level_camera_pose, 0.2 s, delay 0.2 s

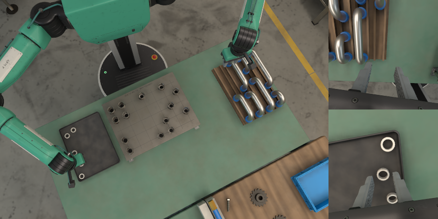R -421 1184 21, -1 100 0, -90 -1 -45, 35. L 290 1004 464, 0 100 0, -95 0 -31, 42. Base. Camera 2081, -1 97 24, 100 1 0
R395796255499600500410499455035 L572751366500600500405500469042 B500500500

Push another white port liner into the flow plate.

R395800255499600500410499455035
